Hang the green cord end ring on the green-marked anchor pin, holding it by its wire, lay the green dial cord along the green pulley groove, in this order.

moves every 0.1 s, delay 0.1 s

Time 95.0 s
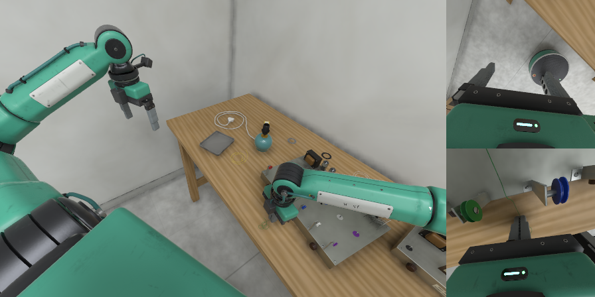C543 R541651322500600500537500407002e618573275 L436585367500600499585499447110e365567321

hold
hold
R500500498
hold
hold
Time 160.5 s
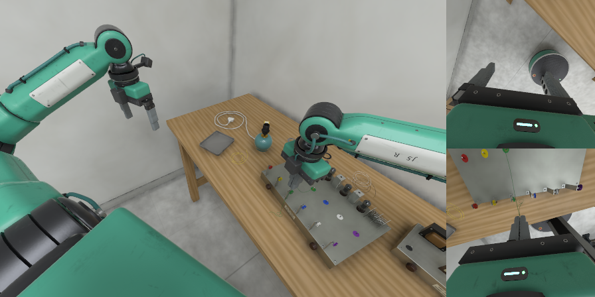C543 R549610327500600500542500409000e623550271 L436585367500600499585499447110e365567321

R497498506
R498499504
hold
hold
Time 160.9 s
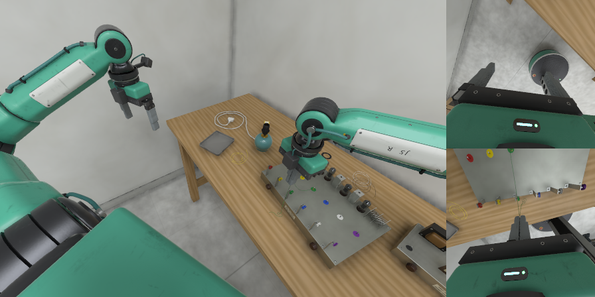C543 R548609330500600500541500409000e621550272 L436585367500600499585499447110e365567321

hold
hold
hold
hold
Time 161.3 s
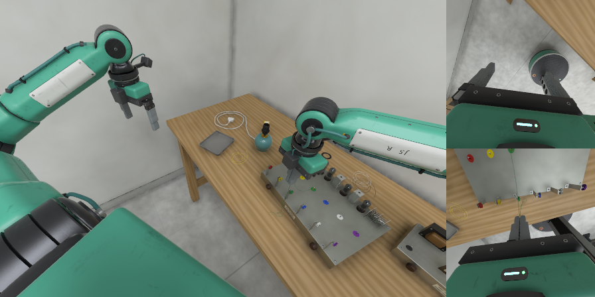C543 R548609330500600500542500409000e621550272 L436585367500600499585499447110e365567321

hold
hold
hold
hold
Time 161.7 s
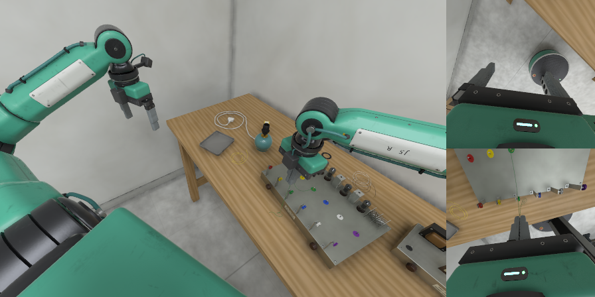C543 R548609330500600500542500409000e621550272 L436585367500600499585499447110e365567321

hold
hold
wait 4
R497502497
R494506495
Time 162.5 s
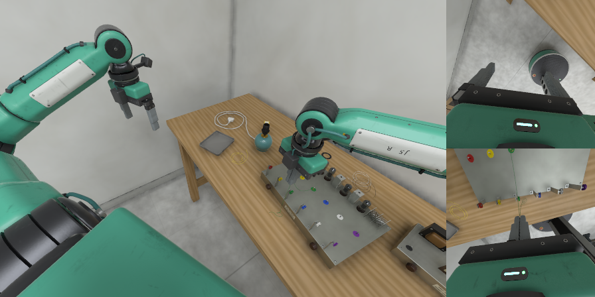C543 R548610330500600500542500409000e621550272 L436585367500600499585499447110e365567321

R493508495
R494507496500501500500
R495507496
R496506496
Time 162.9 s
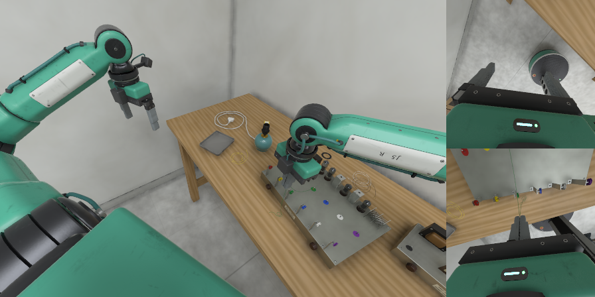C543 R545613328500600500541500409000e620552274 L436585367500600499585499447110e365567321

R496506496
R495506496
R495507496
R495507497
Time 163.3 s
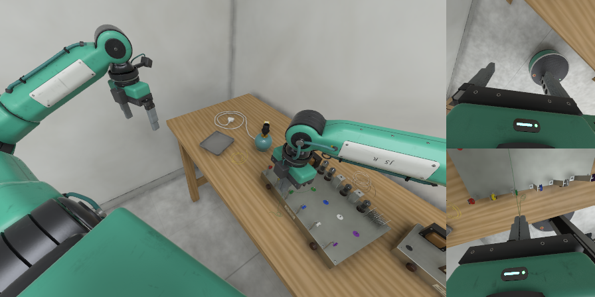C543 R542617327500600500541500409000e619554275 L436585367500600499585499447110e365567321

R496508497
R496509496
R497510496
R497510497
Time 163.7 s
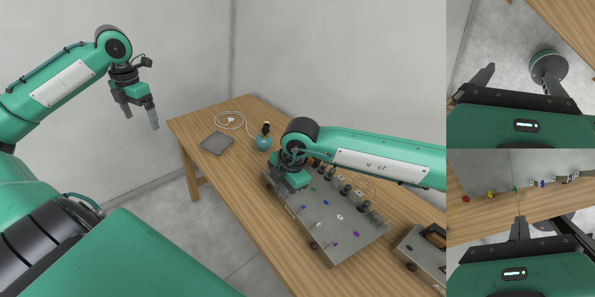C543 R541621326500600500541500409000e618556276 L436585367500600499585499447110e365567321

R497511498
R498512498
R499512498
R500512498
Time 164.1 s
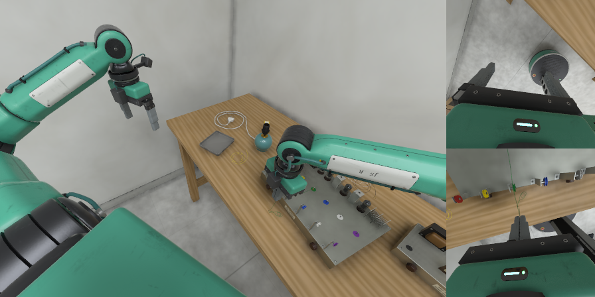C543 R540626326500600500541500409000e618559276 L436585367500600499585499447110e365567321

R501512499
R502511499
R501506499
hold
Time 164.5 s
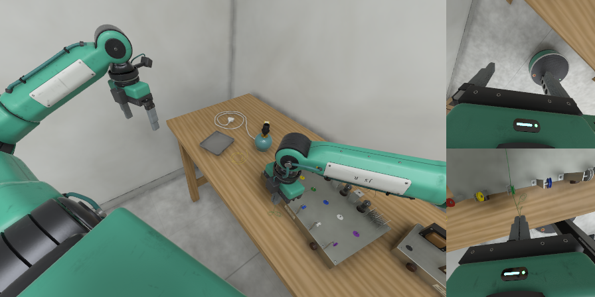C543 R540631326500600500541500409000e618562276 L436585367500600499585499447110e365567321

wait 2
R500499501501500501524
R499499503501499501500
R500497504e495496504
R500494505
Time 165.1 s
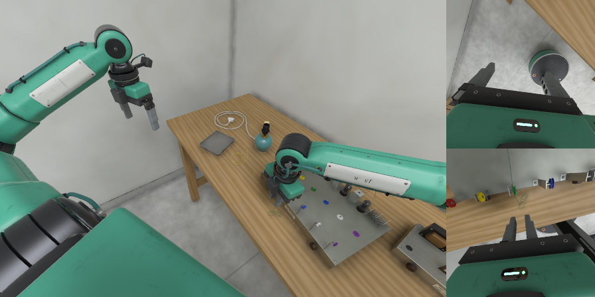C543 R540631327499600500541501409025e617561277 L436585367500600499585499447110e365567321

R501493504
R502494502
R502496501
hold
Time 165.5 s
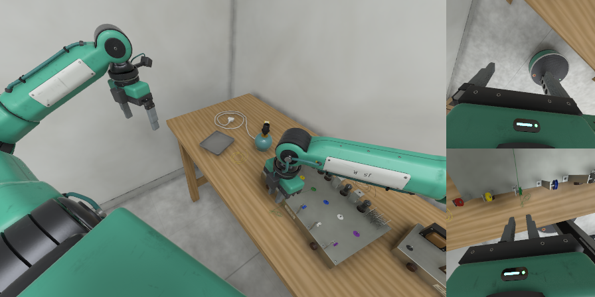C543 R540628329499600500542501409025e617559277 L436585367500600499585499447110e365567321

hold
hold
R501499498
hold
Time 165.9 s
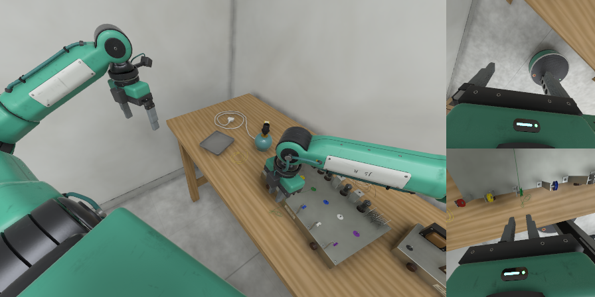C543 R540628329499600500542501409025e617559277 L436585367500600499585499447110e365567321

hold
R500499499
hold
R499494499500500500535
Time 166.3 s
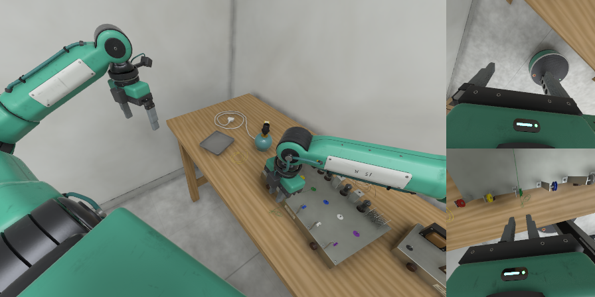C543 R540628329499600500542501409025e617559277 L436585367500600499585499447110e365567321

R499484498500500499500
R500474497
R504467495
R511465494
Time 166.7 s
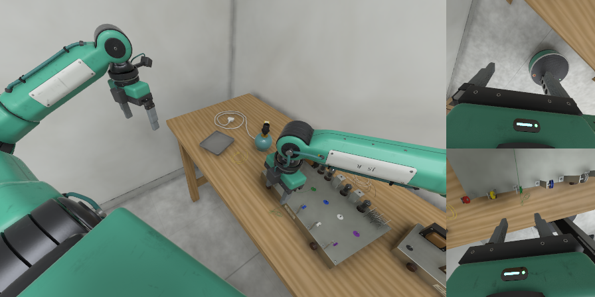C543 R540620329500600500542500409060e618554276 L436585367500600499585499447110e365567321

R517467493
R519472493
R515478495
R510485496
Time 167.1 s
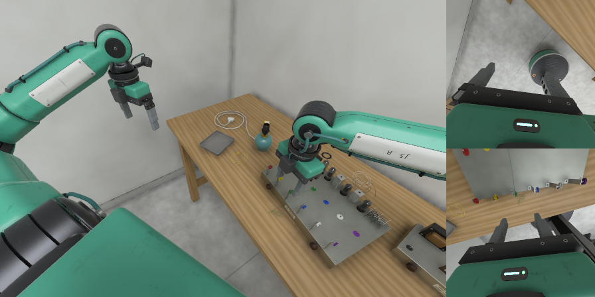C543 R547607326500600500542500409060e623548271 L436585367500600499585499447110e365567321

R504493498
hold
hold
R501499498
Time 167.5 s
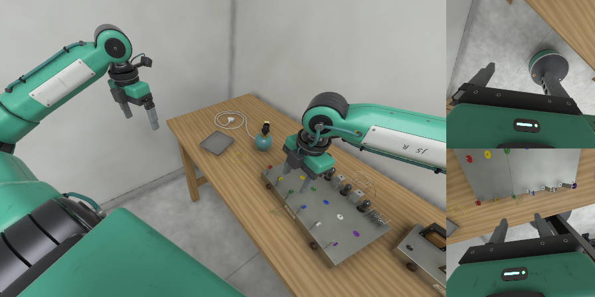C543 R549605326500600500542500409060e623547270 L436585367500600499585499447110e365567321

R501499498
R500499498500501500500
hold
hold
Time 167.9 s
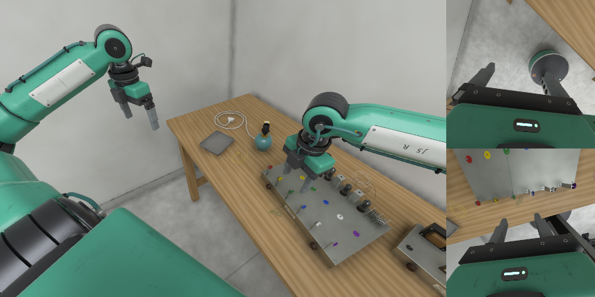C543 R548605326500600500541500409060e623547270 L436585367500600499585499447110e365567321

R508505503
R516511506
R521514508
R521515508500499500500
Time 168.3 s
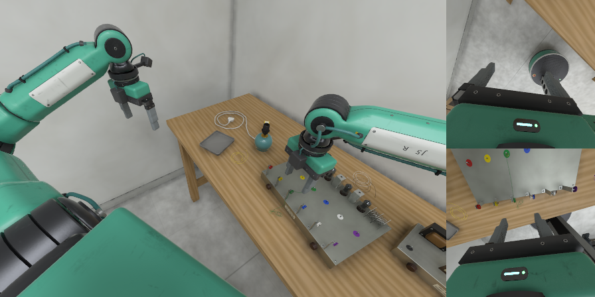C543 R553608328500600500541500409060e625550268 L436585367500600499585499447110e365567321

R518518507
R515521506
R511523504
R507525502
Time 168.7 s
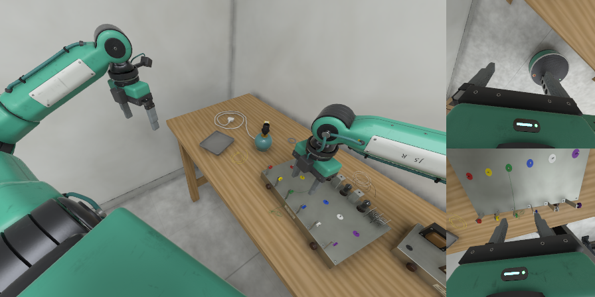C543 R561618332500600499542499409060e627555267 L436585367500600499585499447110e365567321

R504526500
R502526499
R501523499
R501517499
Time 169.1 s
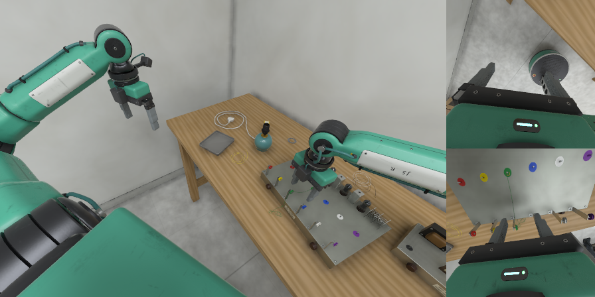C543 R562628332500600500542499409060e627561267 L436585367500600499585499447110e365567321

R501509499e498502502
hold
hold
R500499498
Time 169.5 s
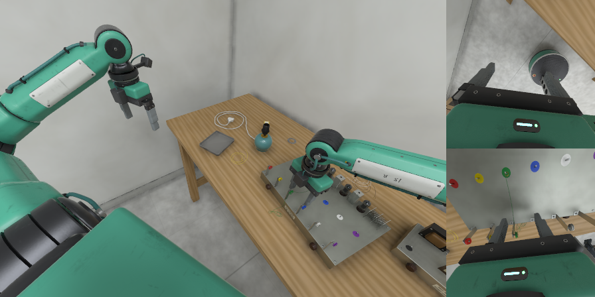C543 R562632332500600500542500409060e627562267 L436585367500600499585499447110e365567321

hold
hold
R499499498500500500475
R498499498
R498499498
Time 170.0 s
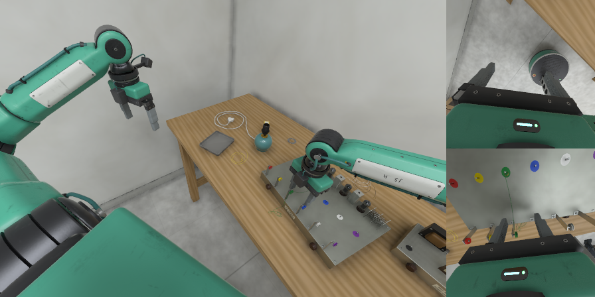C543 R561632332500600500542500409045e627562267 L436585367500600499585499447110e365567321

R498499498
hold
hold
hold
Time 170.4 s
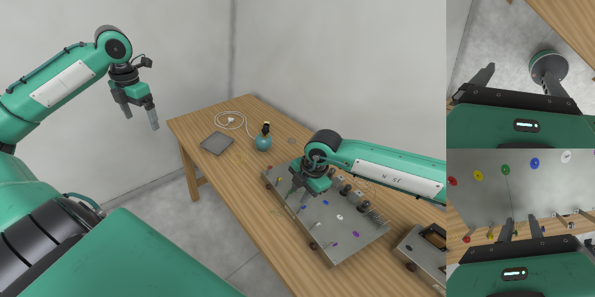C543 R561632332500600500542499409035e627562268 L436585367500600499585499447110e365567321

R501499497
R501499496
hold
R501499497
hold
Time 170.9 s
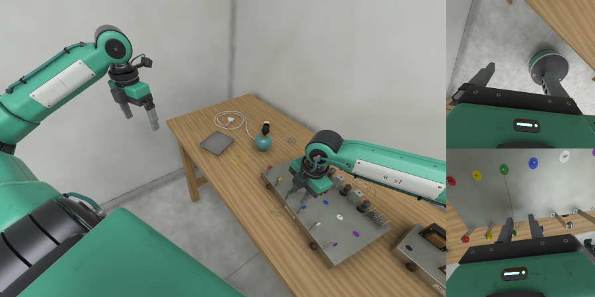C543 R561632331500600500542500409035e627562267 L436585367500600499585499447110e365567321

R501499498
R501499498
R501499497
hold
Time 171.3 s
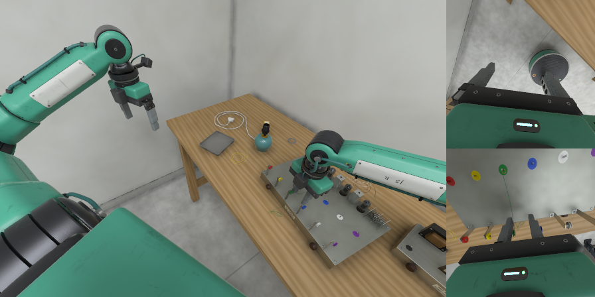C543 R561632330500600500542499409035e628562267 L436585367500600499585499447110e365567321

hold
R500500500
R499500502
R499499502
R499499502
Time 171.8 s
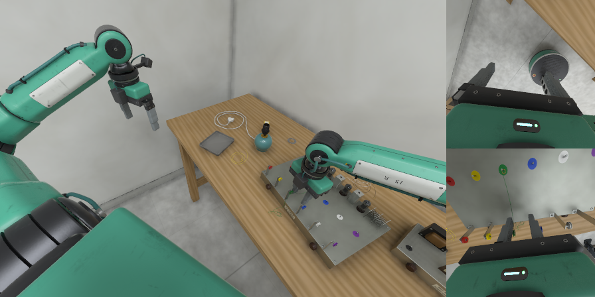C543 R561632331500600500542499409035e627562267 L436585367500600499585499447110e365567321

hold
hold
hold
R500499498500500500535
hold
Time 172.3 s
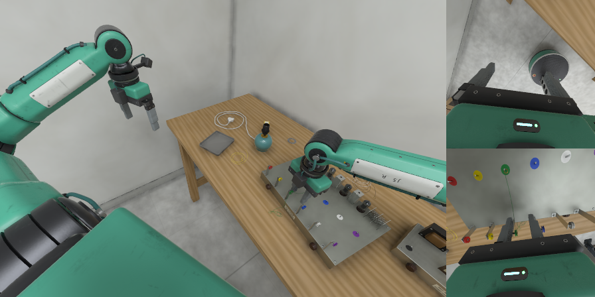C543 R561632332500600500542499409035e627562268 L436585367500600499585499447110e365567321

R500499499
hold
hold
hold
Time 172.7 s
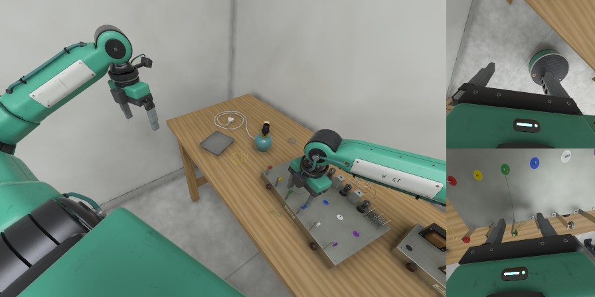C543 R561632332500600499542499409070e627562268 L436585367500600499585499447110e365567321

R501494499
R501484499
R500473499
R499465498501501500500
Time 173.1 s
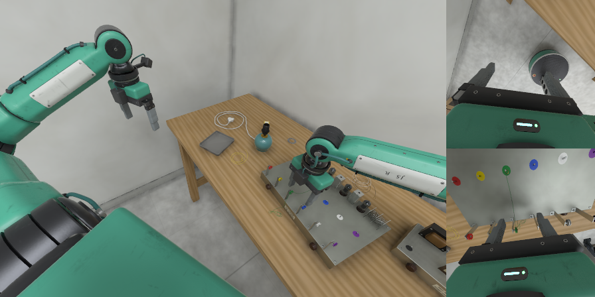C543 R561626332500600500542499409070e627559267 L436585367500600499585499447110e364567321

R496461497
R492460495
R489462493
R488464493
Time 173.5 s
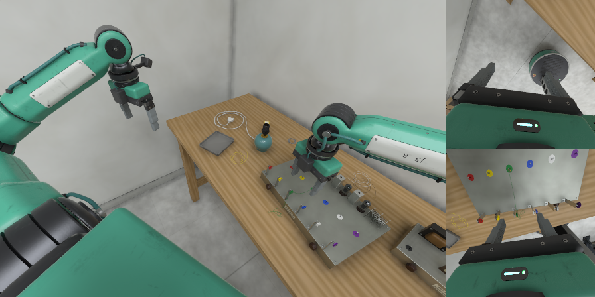C543 R558609330500600500541500409070e626550267 L436585367500600499585499447110e365567321

R490469494
R493476495
R496485496
hold
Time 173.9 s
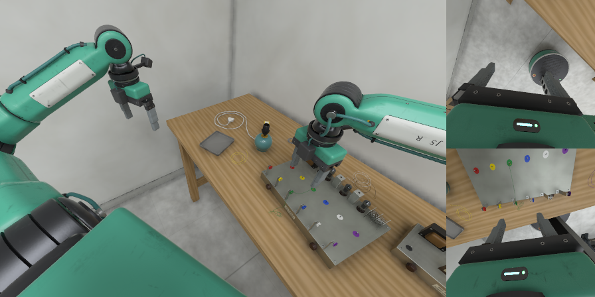C543 R554599328500600500541500409070e625545268 L436585367500600499585499447110e365567321

hold
hold
hold
R500499499
